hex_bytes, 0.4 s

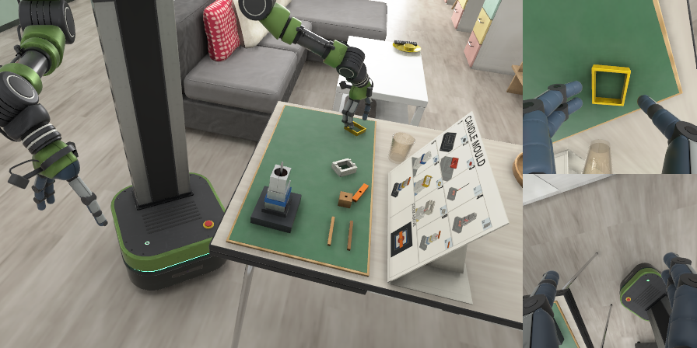R -351 568 529, 5 99 -12, -92 9 39, 126, tips 0 -75 146, 12 74 147, -12 74 147. L 383 709 1147, 9 99 -11, 78 0 63, 69, tips 0 44 145, 12 -42 146, -12 -42 147. Base. Camera 1518, 4 65 76, 100 -6 0

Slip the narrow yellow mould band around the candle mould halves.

8008008008008008000008008008008008008008008008008247F89317D77FB7E78AB80077A800800864800800866800800800800
